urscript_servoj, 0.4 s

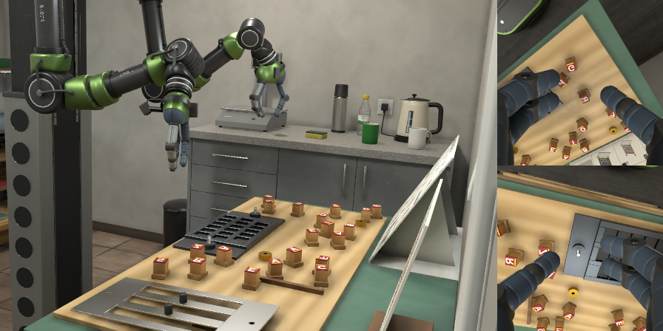R joints -9 -7 119 -41 -103 -109, 424 -241 210, 0 0 -100, -26 97 0, 36, tips 0 -27 146, 12 26 147, -12 26 147. L joints -5 2 124 -30 -97 -141, 484 238 291, 0 0 -100, 71 71 0, 36, tips 0 27 146, 12 -26 147, -12 -26 147. Torso joints 816. Base. Camera 965 -1292 442, -32 93 -19, 94 34 5
servoj([-0.1504, -0.1142, 2.0717, -0.7141, -1.7940, -1.9030]) # right
rq_move(182) # right
set_thumb([0.000, -0.027, 0.146]) # right
set_index([0.012, 0.026, 0.147]) # right
set_middle([-0.012, 0.026, 0.147]) # right
servoj([-0.0881, 0.0403, 2.1576, -0.5201, -1.6861, -2.4637]) # left
rq_move(182) # left
set_thumb([0.000, 0.027, 0.146]) # left
set_index([0.012, -0.026, 0.147]) # left
set_middle([-0.012, -0.026, 0.147]) # left
set_torso([0.816])
set_base([0.000, 0.000, 0.0000])

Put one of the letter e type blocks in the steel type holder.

servoj([-0.1626, -0.1179, 2.0789, -0.7207, -1.8013, -1.8963]) # right
servoj([-0.0779, 0.0339, 2.1655, -0.5124, -1.6826, -2.4695]) # left
set_base([0.031, -0.062, -0.0448])
